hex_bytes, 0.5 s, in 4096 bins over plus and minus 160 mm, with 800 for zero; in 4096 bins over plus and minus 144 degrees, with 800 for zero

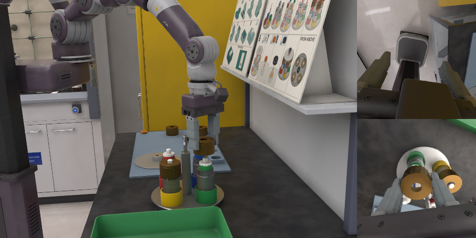R 51 273 894, 0 100 1, -81 0 -58, 52. L -429 211 1627, 0 100 0, 96 0 -29, 94. Base. Camera 442, -1 23 97, 100 4 0

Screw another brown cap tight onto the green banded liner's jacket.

8097F58CF8008008008EC8057FA802800800800000800800800
